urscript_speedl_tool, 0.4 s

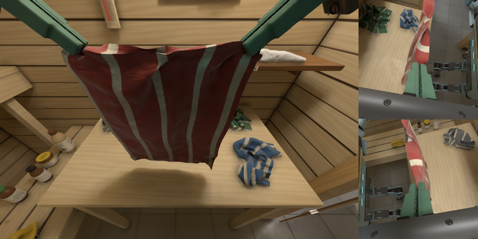R 98 30 187, -68 74 2, 0 -2 100, 3. L -144 30 190, 67 74 1, 0 1 -100, 2. Base. Head 0 42. Camera 1264, 0 67 74, 100 0 0

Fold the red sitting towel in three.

speedl(in_tool([-0.028, -0.121, -0.012, 0.35, 0.01, 0.32]), a=5) # right
rq_move(255) # right
speedl(in_tool([0.006, 0.122, 0.015, -0.36, 0.02, -0.31]), a=5) # left
rq_move(252) # left
set_base([0.000, 0.000, 0.000])
set_head([0.00, 0.00])
